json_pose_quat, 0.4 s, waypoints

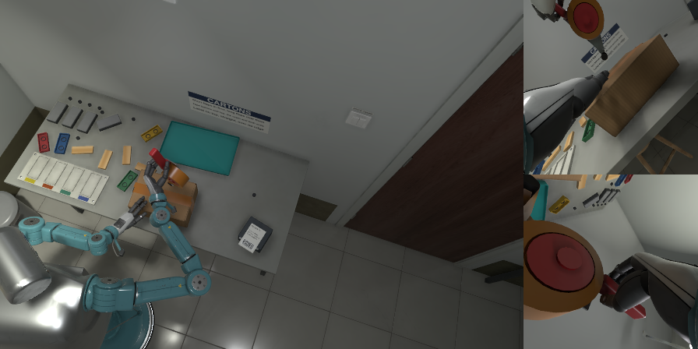R 594 -313 358, 92 -33 20, 35 93 -11, 16, tips 13 32 124, 22 62 125, 3 64 126. L 427 -181 71, 36 -15 -92, -85 35 -39, 30, tips 56 -104 74, 26 -143 97, 5 -153 101. Base. Camera -28 -658 1758, 41 -3 -91, 11 -99 8
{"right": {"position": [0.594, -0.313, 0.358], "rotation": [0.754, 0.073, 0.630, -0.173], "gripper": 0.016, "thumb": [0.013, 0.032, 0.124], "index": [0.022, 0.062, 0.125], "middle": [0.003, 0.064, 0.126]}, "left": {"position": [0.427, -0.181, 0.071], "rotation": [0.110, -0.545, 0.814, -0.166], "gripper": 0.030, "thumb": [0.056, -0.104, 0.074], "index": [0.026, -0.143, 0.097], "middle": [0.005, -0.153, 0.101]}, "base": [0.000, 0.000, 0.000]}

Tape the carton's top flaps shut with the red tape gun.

{"right": {"position": [0.602, -0.214, 0.360], "rotation": [0.742, -0.041, 0.638, -0.201], "gripper": 0.001, "thumb": [0.010, 0.057, 0.113], "index": [0.020, 0.045, 0.118], "middle": [0.004, 0.052, 0.121]}, "left": {"position": [0.427, -0.181, 0.072], "rotation": [0.109, -0.541, 0.817, -0.166], "gripper": 0.029, "thumb": [0.056, -0.103, 0.074], "index": [0.026, -0.143, 0.098], "middle": [0.005, -0.154, 0.101]}}
